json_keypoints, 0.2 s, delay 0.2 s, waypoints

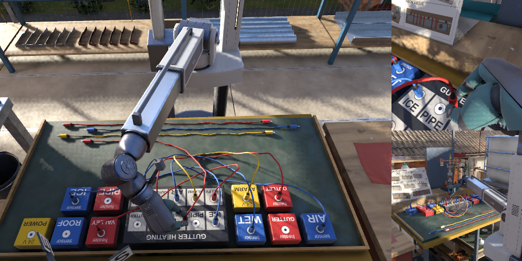R 830 -82 105, -22 57 -79, 97 21 -12, 0, tips 17 40 121, 16 63 122, 7 32 70, -8 29 63, -17 31 56. Base. Camera 1138 -63 849, -64 4 -77, 6 100 0
{"arm": {"points": [856.6, -149.4, 200.6, 820.5, -83.7, 106.4, 839.9, -79.4, 104.1], "thumb": [17.0, 39.6, 121.5], "index": [15.6, 62.7, 122.3], "middle": [6.7, 32.2, 70.0], "ring": [-7.7, 28.8, 63.1], "little": [-17.0, 30.9, 55.7]}, "base": [0.0, 0.0, 0.000]}

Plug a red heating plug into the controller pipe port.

{"arm": {"points": [835.3, -126.8, 184.2, 815.2, -55.4, 89.3, 835.2, -51.0, 90.6], "thumb": [17.3, 53.4, 115.6], "index": [17.9, 47.0, 118.2], "middle": [6.7, 32.3, 70.2], "ring": [-7.7, 28.3, 62.1], "little": [-16.5, 30.9, 56.3]}, "base": [-0.5, 0.2, 0.000]}
